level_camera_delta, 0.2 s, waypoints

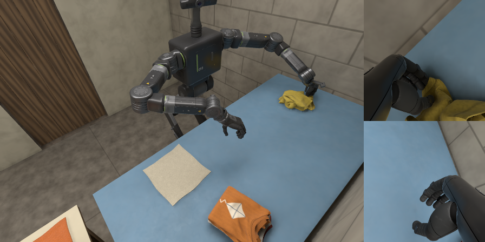R 182 740 665, 0 100 0, 100 0 5, 39, tips 15 20 124, 21 74 126, 4 74 125, -13 75 122, -27 76 109. L 797 892 1103, 0 100 0, -87 0 -50, 18, tips 15 -29 125, 21 -62 126, 4 -62 125, -12 -63 122, -27 -64 109. Base. Camera 1712, -6 69 72, 100 9 0

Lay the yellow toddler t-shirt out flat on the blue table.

R500500500t500499500i500501500l500500500 L499501500500500500490t500494500i500506500m500505500r500505500l500505500 B500500500
